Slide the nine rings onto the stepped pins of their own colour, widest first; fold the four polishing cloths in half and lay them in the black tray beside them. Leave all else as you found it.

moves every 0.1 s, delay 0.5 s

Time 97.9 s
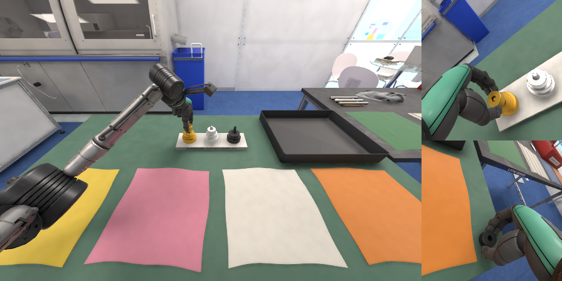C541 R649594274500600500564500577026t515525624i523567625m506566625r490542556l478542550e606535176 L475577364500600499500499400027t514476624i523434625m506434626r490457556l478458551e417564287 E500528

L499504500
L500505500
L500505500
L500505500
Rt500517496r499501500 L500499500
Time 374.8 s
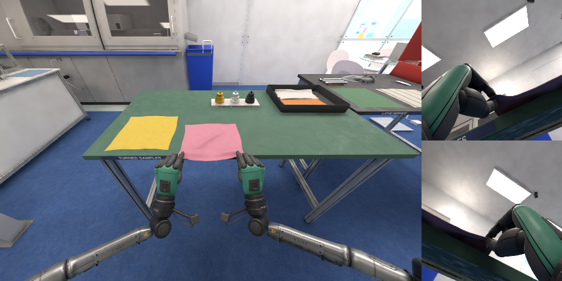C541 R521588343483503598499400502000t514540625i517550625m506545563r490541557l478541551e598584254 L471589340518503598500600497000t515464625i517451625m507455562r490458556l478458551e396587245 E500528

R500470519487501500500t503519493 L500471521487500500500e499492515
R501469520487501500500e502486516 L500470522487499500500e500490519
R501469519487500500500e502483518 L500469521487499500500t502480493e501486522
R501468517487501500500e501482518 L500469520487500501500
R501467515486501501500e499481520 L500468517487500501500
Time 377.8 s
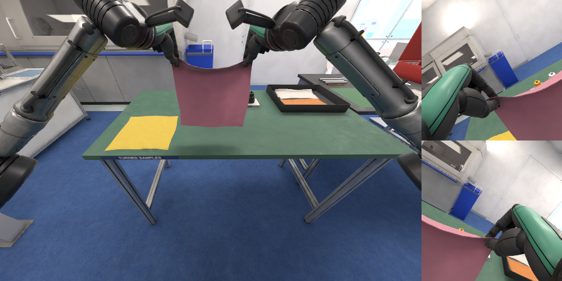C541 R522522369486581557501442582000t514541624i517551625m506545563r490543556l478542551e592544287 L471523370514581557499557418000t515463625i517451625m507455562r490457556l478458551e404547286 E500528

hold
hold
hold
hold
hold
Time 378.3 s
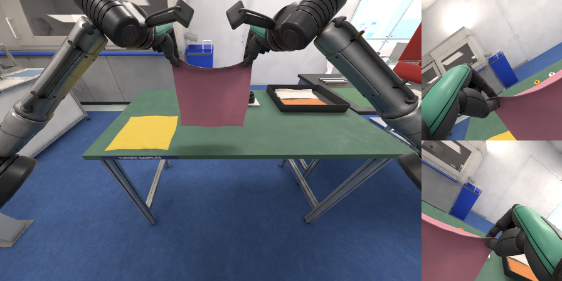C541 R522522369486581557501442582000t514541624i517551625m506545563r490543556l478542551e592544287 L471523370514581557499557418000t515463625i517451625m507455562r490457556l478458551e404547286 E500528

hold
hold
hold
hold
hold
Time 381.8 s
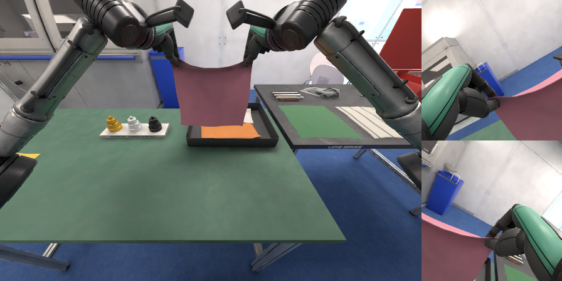C541 R522522369486581557501442582000t514541624i517551625m506545563r490543556l478542551e591544287 L471523370514581556499557418000t515463625i517451625m507455562r490457556l478458551e403547286 E500528

B505491500
hold
hold
hold
hold
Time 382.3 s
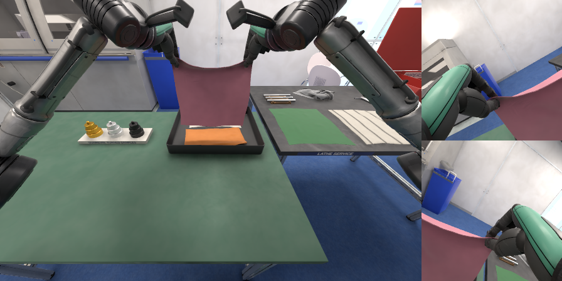C541 R522522369486581557501442582000t514541624i517551625m506545563r490543556l478542551e591544287 L471523370514581556499557418000t515463625i517451625m507455562r490457556l478458551e403547286 E500528

hold
hold
hold
hold
hold
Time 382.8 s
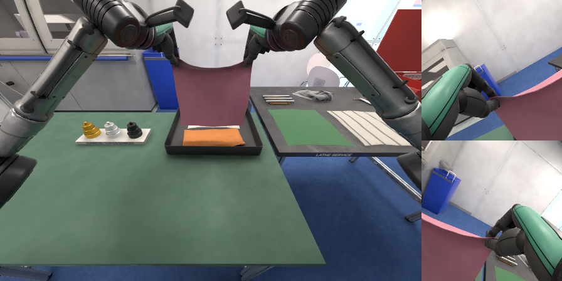C541 R522522369486581557501442582000t514541624i517551625m506545563r490543556l478542551e592544287 L471523370514581557499557418000t515463625i517451625m507455562r490457556l478458551e404547286 E500528

hold
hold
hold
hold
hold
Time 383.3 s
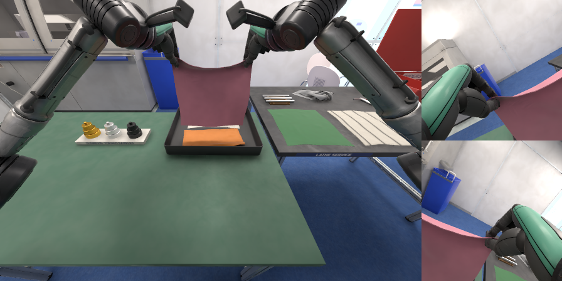C541 R522522369486581557501442582000t514541624i517551625m506545563r490543556l478542551e592544287 L471523370514581557499557418000t515463625i517451625m507455562r490457556l478458551e404547286 E500528

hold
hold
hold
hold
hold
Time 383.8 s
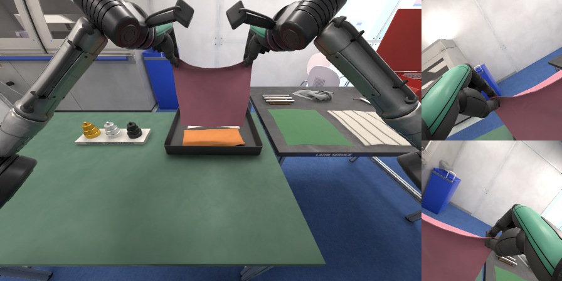C541 R522522369486581557501442582000t514541624i517551625m506545563r490543556l478542551e592544287 L471523370514581557499557418000t515463625i517451625m507455562r490457556l478458551e404547286 E500528

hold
R500500501499500500500 L500500501499500500500
R500501504498500500500 L500500504498500500500
R500501507496500500500 L500501507496500500500
R500501509495500500500 L500502509495500500500
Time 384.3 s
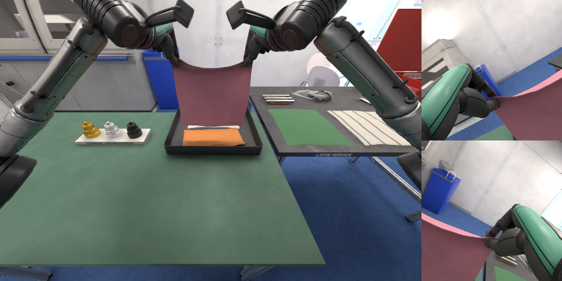C541 R522522369486581557501442582000t514541624i517551625m506545563r490543556l478542551e592544287 L471523370514581557499557418000t515463625i517451625m507455562r490457556l478458551e404547286 E500528

R501502512493500500500 L500502511494500500500
R501503514492500500500 L500502513492500500500
R501503515491500500500 L500503515491500500500
R501505515491500500500 L500504516491500500500
R501505515491500500500 L500505516491500500500
R501506515491500500500 L500505515491500500500
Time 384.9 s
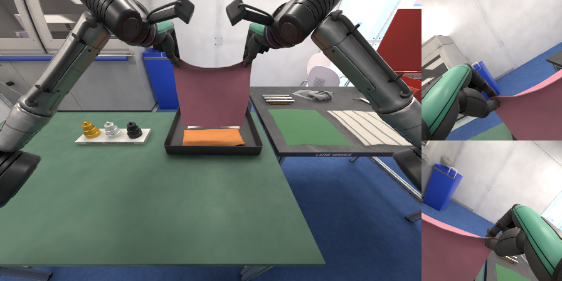C541 R522523373486584552501448585000t514541624i517551625m506545563r490543556l478542551e589542289 L471524373514585551499552415000t515463625i517450625m507455562r490457556l478458551e407545288 E500528

R500507515491500500500 L500506514492500500500
R500508514491501500500 L500507513492500500500
R500508513492501500500 L500508512492500500500
R500508511493500500500 L500507511492500500500
R501508508494500500500 L500507509494500500500
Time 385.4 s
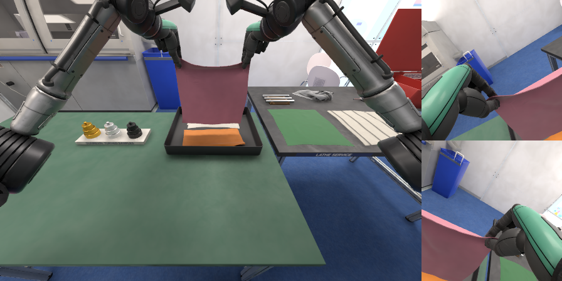C541 R522526380486592537500463593000t514541624i517551625m506545563r490543556l478542551e581538293 L471527381514592536499537407000t515463625i517450625m507455562r490457556l478458551e415540293 E500528

R500506506495500500500 L500506506495500500500
R500504504497500500500 L500504504
R500502503498500500500 L500502503498500501500
hold
hold
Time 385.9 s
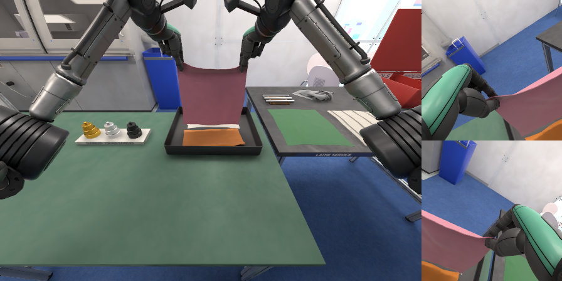C541 R522530387487597522501478597000t514541624i517551625m506545563r490543556l478542551e574534296 L471531387514597521499522402000t515463625i517450625m507455562r490457556l478458551e422536295 E500528

hold
hold
hold
hold
hold
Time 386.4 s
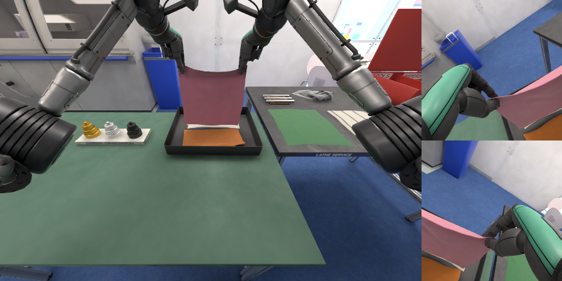C541 R522532389486598517501483598000t514541624i517551625m506545563r490543556l478542551e571533297 L471533389514598517499517401000t515463625i517450625m507455562r490457556l478458551e424534296 E500528

hold
hold
hold
hold
hold
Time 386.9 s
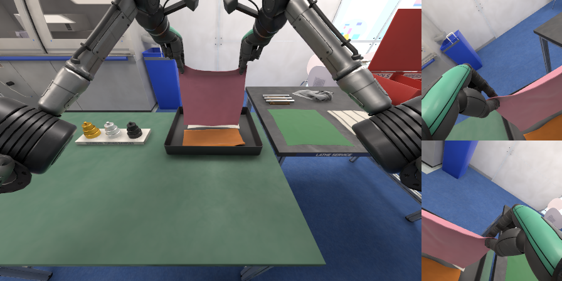C541 R522532389486597518501482598000t514541624i517551625m506545563r490543556l478542551e571533297 L471533389514598517499517402000t515463625i517450625m507455562r490457556l478458551e424534296 E500528

hold
hold
hold
hold
hold
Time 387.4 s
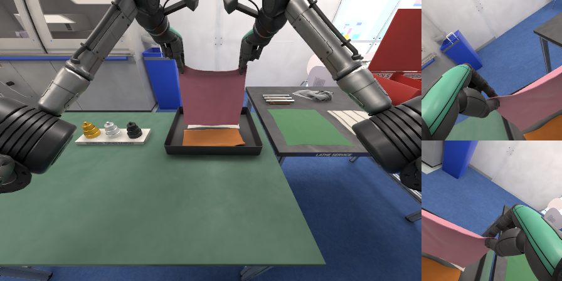C541 R523532389486597518501482598000t514541624i517551625m506545563r490543556l478542551e571533297 L471533389514598517499517402000t515463625i517450625m507455562r490457556l478458551e424534296 E500528

R500500498 L500500498
R500501496 L500501496
R500503494 L499503494
R500504492 L499504492
R500506490 L500505489
R500507488 L500506488
R501508487 L500508487
R500508487e512506495 L499509487
R500509487 L500509487
R500509487 L500509487e488507495
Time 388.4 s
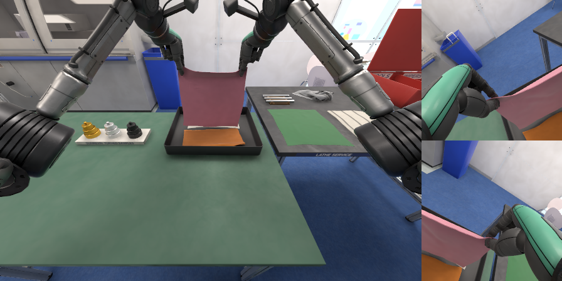C541 R522534386486597518501482598000t514541624i517551625m506545563r490543556l478542551e574536296 L471534386514598517499518402000t515463625i517450625m507455562r490457556l478458551e421537295 E500528

R500509487 L500510487
R499509488 L499510487
R500509488 L500510488
R500510488 L500510489
R500511489 L500510489
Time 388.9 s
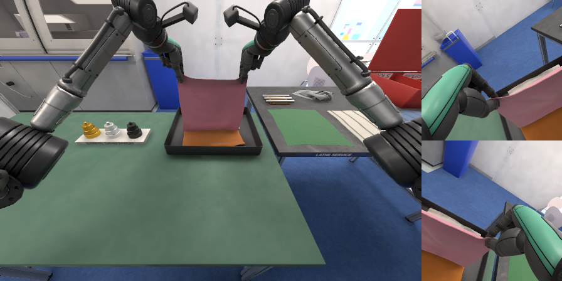C541 R523539379487597518501482598000t514541624i517551625m506545563r490543556l478542551e580540294 L471539379514597518499518402000t515463625i517450625m507455562r490457556l478458551e415543293 E500528

R500511489 L499511489
R500512489 L500512489500500499500
R500511489 L500512489
R499511489 L500511489
R500511489 L500511489
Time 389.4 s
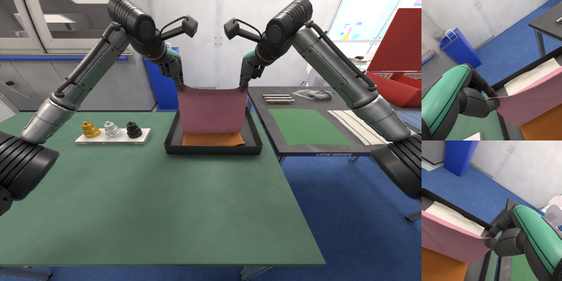C541 R522544373487597518501482598000t514541624i517551625m506545563r490543556l478542551e585545291 L471544373514598517499518402000t515463625i517450625m507455562r490457556l478458551e411547290 E500528

R500512489 L500511489
R500511489 L500511489
R500512489499501500500 L499512489
R499512489 L499512490
R499512490e508504493 L500512490
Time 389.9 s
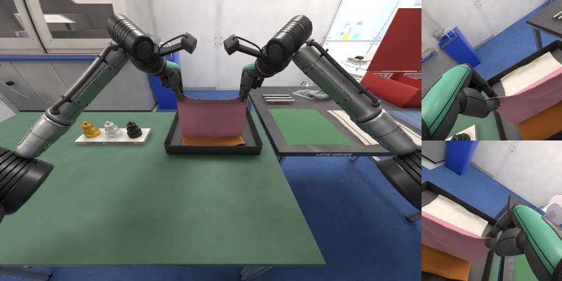C541 R522550367487598518501482598000t514541624i517551625m506545563r490543556l478542551e589549288 L471551367515597518499518402000t515463625i517450625m507455562r490457556l478458551e407552287 E500528

R500511490 L500512490
R500512490 L500512490
R500513491 L500513491
R500512492 L500513492
R500512493 L500512493
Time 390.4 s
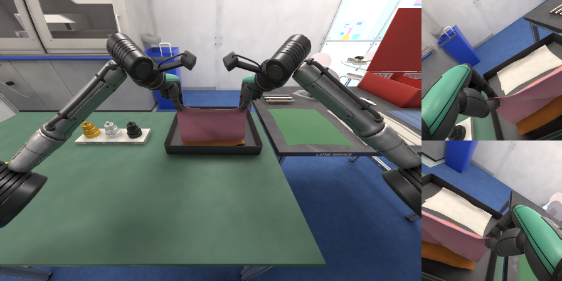C541 R522557361487598517502483599000t514541624i517551625m506545563r490543556l478542551e592552285 L471557361515597517499518402000t515463625i517450625m507455562r490457556l478458551e403556283 E500528

R499509494 L500510494
R500508495 L500507495
R500505497 L500505496
R500503498 L500503498
hold
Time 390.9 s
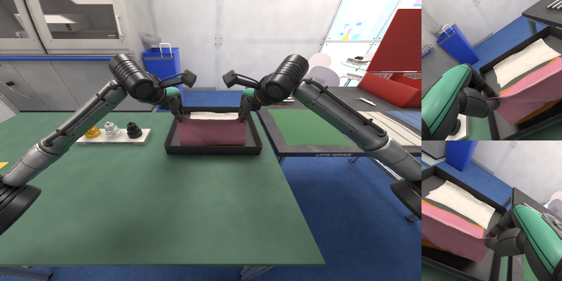C541 R522564357487598517502483599000t514541624i517551625m506545563r490543556l478542551e595556282 L471564356515597517499518402000t515463625i517450625m507455562r490457556l478458551e400560279 E500528

hold
hold
hold
hold
hold
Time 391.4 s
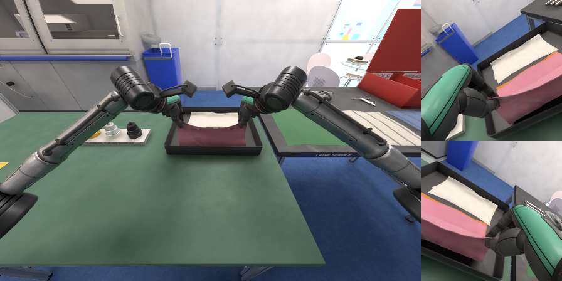C541 R522567355487598517502483599000t514541624i517551625m506545563r490543556l478542551e596557281 L471568354515597517499518402000t515463625i517450625m507455562r490457556l478458551e399561278 E500528

R500500502 L500501502499499500500
R500501504499500500500 L499501504498499500500
R500502508497499500500 L499502507497500500500
R500503511496499500500 L500503509496500500500
R500504514495499500500 L500505511495499500500
R499505515495499500500 L500506513495499500500
R499506515495499500500 L499507513495499500500
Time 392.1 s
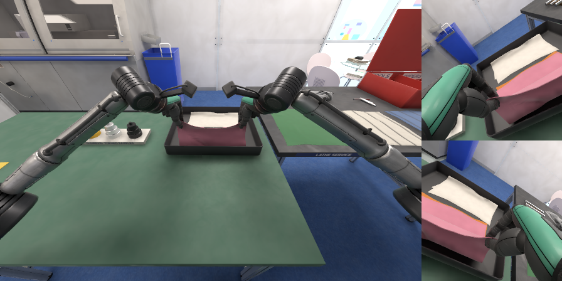C541 R522567355487598517502483599000t514541624i517551625m506545563r490543556l478542551e595557281 L471568355515598516500516401000t515463625i517450625m507455562r490457556l478458551e400561279 E500528

R499508514494499500500 L499509512494498500500
R500509513494499500500 L499510510494498500500e507496506
R499510512495499500500 L499511509494499500500
R499512511495498500500 L499511508495499500500
R499513510494498500500 L499513508495499500500
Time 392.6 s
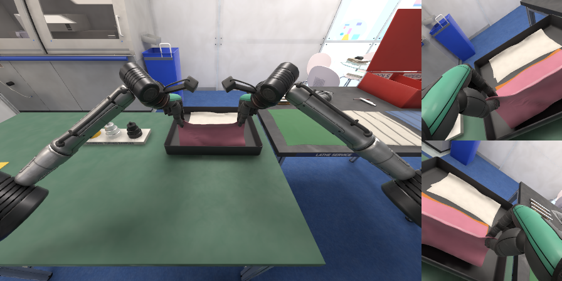C541 R522570362487599508500492600000t514541624i517551625m506545563r490543556l478542551e590556285 L471571361515599508501508400000t515463625i517450625m507455562r490457556l478458551e404560282 E500528

R499514509494499500500 L499513507494499500500
R499514508495499500500 L499513506494499500500
R499514507495499500500 L499513505494498500500
R499514506495499500500 L499513505495498500500
R499513505495499500500 L500511504496499500500
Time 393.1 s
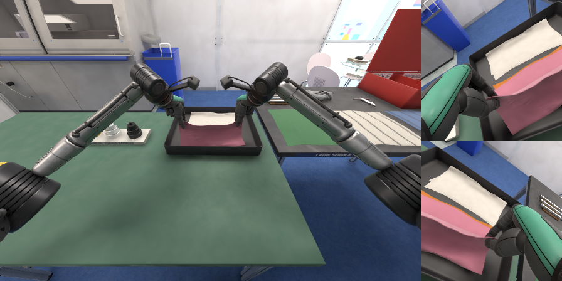C541 R521575368487599497497503600000t514541624i517551625m506545563r490543556l478542551e584556288 L470577365514599498503497400000t515463625i517450625m507455562r490457556l478458551e409559285 E500528

R500510504496499500500 L500509503496499500500
R499506503 L500506501
R500504502499500500500 L500504501499500500500
hold
hold
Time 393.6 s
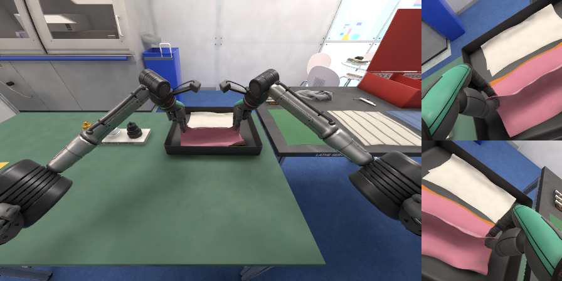C541 R521583372487598486495513599000t514541624i517551625m506545563r490543556l478542551e579556291 L469584368515598487506486401000t515462625i517450625m507455562r490457556l478458551e413560287 E500528

hold
hold
hold
R500500501 L500499501499500500500
R500499503t503510496i502489495m500499502r500499502l500499501 L500499503t502488495i502511495m500501503r500501502l501501501
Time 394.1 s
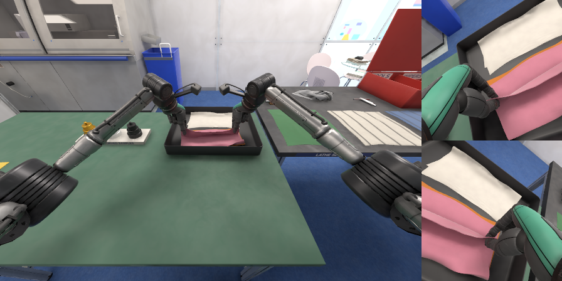C541 R521586373487598483494517598000t514541624i517551625m506545563r490543556l478542551e577556291 L469587369515598484506483402000t515462625i517450625m507455562r490457556l478458551e414560287 E500528

R500498506t502495499i500505499m500500506r500498506l501499502 L500498506t501502499i500495500m500502507r500500504l501501503
R500498508t501485500i498517500m500499510l501498507 L500498508t500511500i498483500m500500508r500502507l501502504
R500498509t502484501i498517500r500499504l501498505 L500498509t500513500i498481500m500499507l501502507
R500498510t501487501r500500502l500499503 L501498510m500500502
R500496512t500495500i499504500m500500502r500500502l500500502 L500496512t500505500i499494500m500500502r500500502l500501504
R501495512500500500500r500500502l500500502 L501495512m500500502r500500502
R500491511i500499500r500500502 L500491511i500501500r500500502
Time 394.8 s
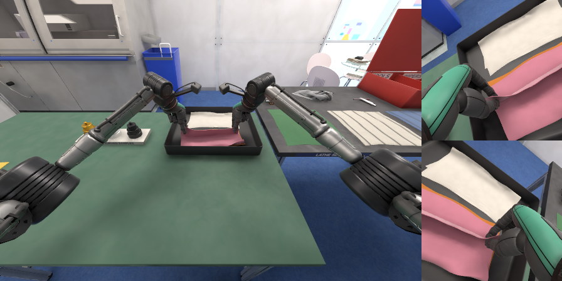C541 R521586375487598483494517598000t514539624i517554625m507544567r490542559l478541553e576555292 L469586371515597483506482402000t515463624i517448625m507457567r490458559l479459553e416559289 E500528

R500486510r500500502l500500501 L500486510
R500479506l501500501 L500479506m499501501r500501501
R500473500r500499501e501485503 L500473500501500501500
R500468490505501499500r500499501 L501468491505501501500
R501466480510503499500 L500466483510503502500e479497494
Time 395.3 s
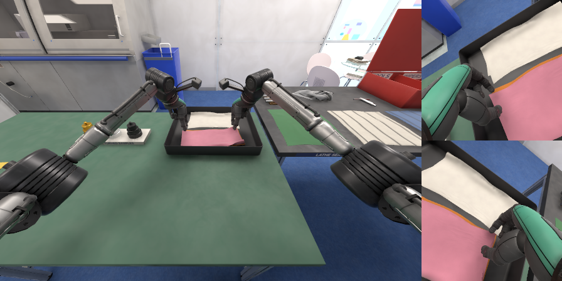C541 R521583382487597482494517598016t515525624i515569625m507544574r490541564l478539559e570552295 L469584378515597483506482402017t515475624i515431625m507456573r490459565l479461560e420555292 E500528

R501468471514503499500 L499469475514504502500
R501473465515503499500 L500474470516504502500
R500482463515503498500 L500483468514503502500
R500489466512503498500 L500489471512503501500
R500495479507502499500 L500495482
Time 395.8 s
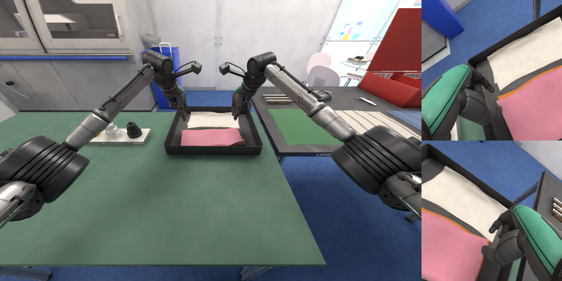C541 R521571381487598487495512599016t515525624i515568625m507544574r490540566l479539559e575547294 L470571377514598488505487401016t515475624i515432625m506457574r490460566l479461560e418551292 E500528

R500498493 L499499493502501500500
hold
L500500501
hold
hold
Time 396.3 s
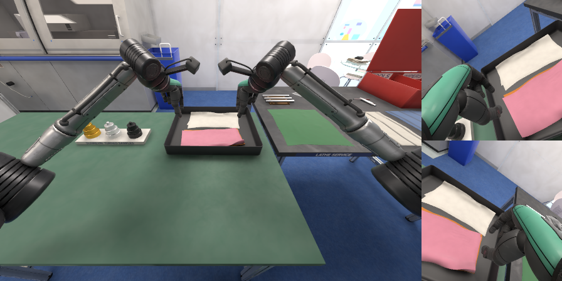C541 R521560365490599514501486599016t515525624i515568625m507544574r490540566l479539559e589551287 L470561363510599513499513401016t515475624i515432625m506457574r490460566l479461560e405555285 E500528

hold
L500499500
hold
hold
hold
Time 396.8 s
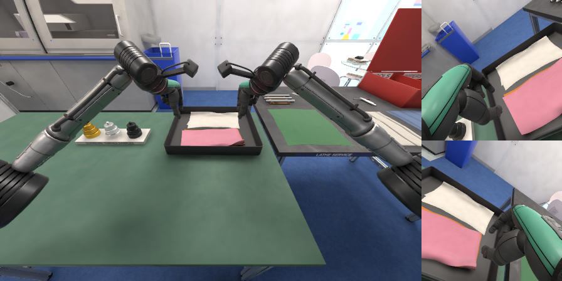C541 R521560364490598514501486599016t515525624i515568625m507544574r490540566l479539559e589551287 L469561363510599513498513401016t515475624i515432625m506457574r490460566l479461560e404555284 E500528

hold
B499503500
B497507500
B496511500
R498499498500500500500 B495514500
B493517500
R500500500 B492520500
L500499499 B491524500
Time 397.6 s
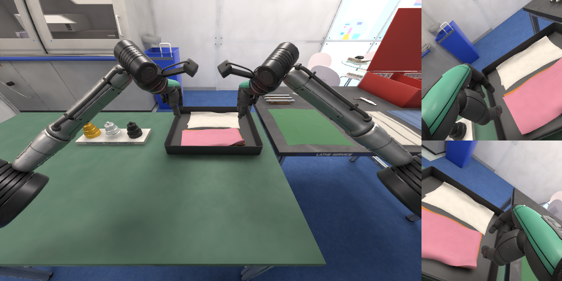C541 R521560364490599514501486599016t515525624i515568625m507544574r490540566l479539559e589551287 L469561363510599513498513401016t515475624i515432625m506457574r490460566l479461560e405555284 E500528

B489528500
B488531500
B487533500
B486536500
B485539500
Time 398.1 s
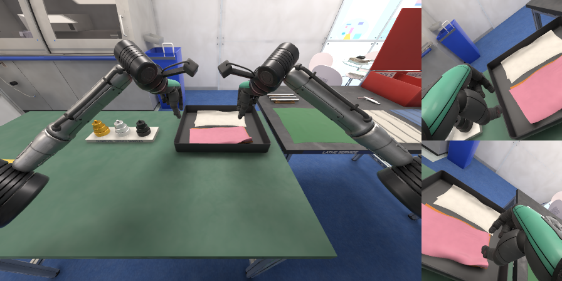C541 R521560364489598514501486599016t515525624i515568625m507544574r490540566l479539559e589551287 L469560363510599513498513401016t515475624i515432625m506457574r490460566l479461560e404555284 E500528

B484542500
B483545500
B482547500
B481549500
B480551500
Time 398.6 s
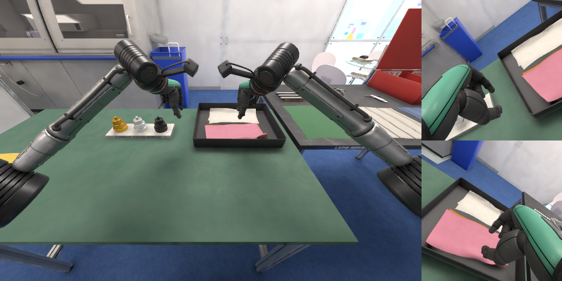C541 R521560364490598514501486599016t515525624i515568625m507544574r490540566l479539559e589551287 L469560363510599513498513401016t515475624i515432625m506457574r490460566l479461560e404555284 E500528

B479553499
B479554500
B479555500
B478557500
B477558500
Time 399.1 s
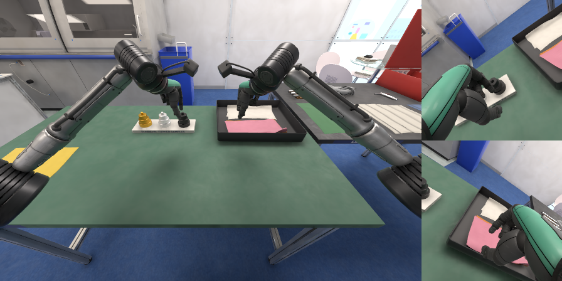C541 R521560364490598514501486599016t515525624i515568625m507544574r490540566l479539559e589551287 L469560363510599513498513401016t515475624i515432625m506457574r490460566l479461560e404555284 E500528

B477558500
B477559500
B477560500
B477559500
B477559500
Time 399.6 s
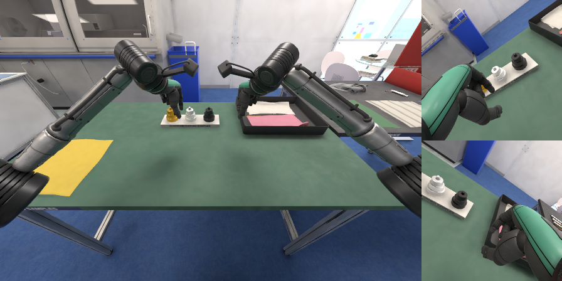C541 R521560364490599514501486599016t515525624i515568625m507544574r490540566l479539559e589551287 L469561363510599513498513401016t515475624i515432625m506457574r490460566l479461560e404555284 E500528

B477559500
B478558500
B478557500
B478557500
B478556500
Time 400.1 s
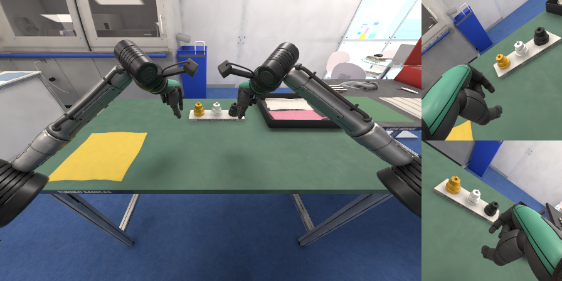C541 R521560364490599514501486599016t515525624i515568625m507544574r490540566l479539559e589551287 L470561363510599513498513401016t515475624i515432625m506457574r490460566l479461560e405555284 E500528

B479554500
B480552499
B481550499
B481548500
B482546500
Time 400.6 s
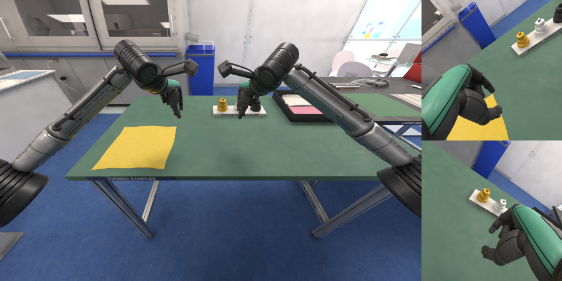C541 R521560364490599514501486599016t515525624i515568625m507544574r490540566l479539559e589551287 L470560363510599513498513401016t515475624i515432625m506457574r490460566l479461560e405555284 E500528

B483544500
B484542500
B485539500
B486536500
B487532500
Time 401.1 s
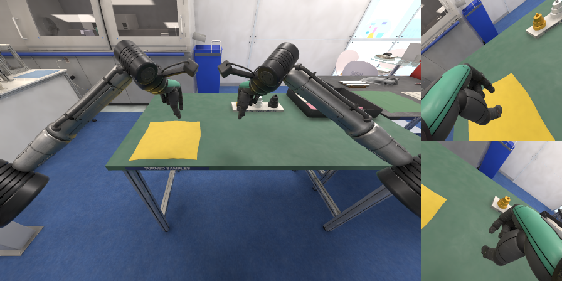C541 R521560364490599514501486599016t515525624i515568625m507544574r490540566l479539559e589551287 L470560363510599513498513401016t515475624i515432625m506457574r490460566l479461560e405555284 E500528

B489529500
B490527500
B491524500
B492520500
B493516500
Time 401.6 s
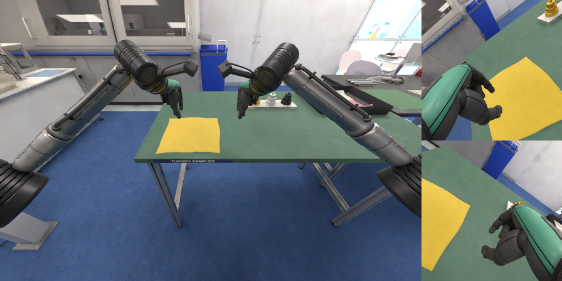C541 R521560364490599514501486599016t515525624i515568625m507544574r490540566l479539559e589551287 L470560363511599513498513401016t515475624i515432625m506457574r490460566l479461560e405555284 E500528

B495513500
B497510500
B498506500
hold
hold
